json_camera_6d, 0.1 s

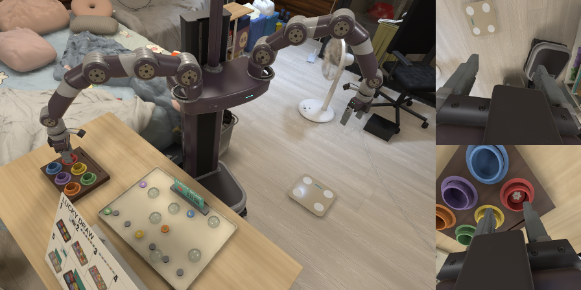R -644 45 1206, -7 68 73, -30 -71 64, 48. L 629 -123 1314, -7 68 73, -87 31 -37, 94. Base. Camera 1023, 7 -68 -73
{"right": {"position": [-0.644, 0.045, 1.206], "rotation": [-0.952, 0.169, -0.257, -0.298, -0.710, 0.637], "gripper": 0.048}, "left": {"position": [0.629, -0.123, 1.314], "rotation": [0.482, 0.660, -0.576, -0.873, 0.313, -0.373], "gripper": 0.094}, "base": [0.000, 0.000, 0.000]}

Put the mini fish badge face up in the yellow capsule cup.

{"right": {"position": [-0.608, 0.066, 1.181], "rotation": [-0.928, 0.226, -0.295, -0.366, -0.695, 0.619], "gripper": 0.048}, "left": {"position": [0.629, -0.123, 1.314], "rotation": [0.482, 0.660, -0.576, -0.873, 0.312, -0.374], "gripper": 0.094}, "base": [0.000, 0.000, 0.000]}
